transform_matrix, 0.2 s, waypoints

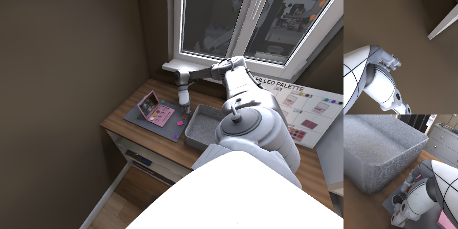R 446 -540 831, -22 -17 -96, -63 78 0, 16, tips 16 28 122, 18 73 124, 7 47 80, -11 43 71. L 451 425 1299, 89 -39 -23, -35 -92 18, 104, tips 9 10 133, 25 -112 135, 6 -113 135, -11 -113 131. Base. Head -44 48. Camera 110 -55 1449, 48 -46 -75, -69 -72 0
right matrix: -0.750 -0.625 -0.215 0.446 -0.601 0.781 -0.173 -0.540 0.276 -0.001 -0.961 0.831; gripper: 0.016; thumb: 0.016 0.028 0.122; index: 0.018 0.073 0.124; middle: 0.007 0.047 0.080; ring: -0.011 0.043 0.071
left matrix: 0.284 -0.354 0.891 0.451 0.082 -0.917 -0.390 0.425 0.955 0.183 -0.232 1.299; gripper: 0.104; thumb: 0.009 0.010 0.133; index: 0.025 -0.112 0.135; middle: 0.006 -0.113 0.135; ring: -0.011 -0.113 0.131
base: 0.000 0.000 0.000
head: -0.766 0.843

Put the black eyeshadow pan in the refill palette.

right matrix: -0.750 -0.625 -0.214 0.444 -0.601 0.780 -0.174 -0.542 0.276 -0.002 -0.961 0.820; thumb: 0.016 0.029 0.122; index: 0.018 0.072 0.124; middle: 0.007 0.047 0.079
left matrix: 0.283 -0.354 0.892 0.451 0.082 -0.917 -0.390 0.425 0.956 0.183 -0.231 1.299
head: -0.765 0.843
